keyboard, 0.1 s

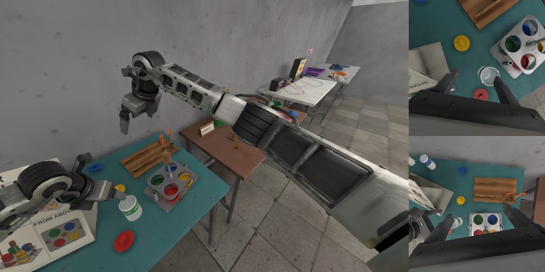R -228 242 411, -46 87 20, 40 0 92, 110. L -313 428 240, 0 93 36, 100 0 1, 80. Base. Camera 562, 0 60 80, 100 0 0

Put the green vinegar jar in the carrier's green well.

L> d5 f1 s2 e4
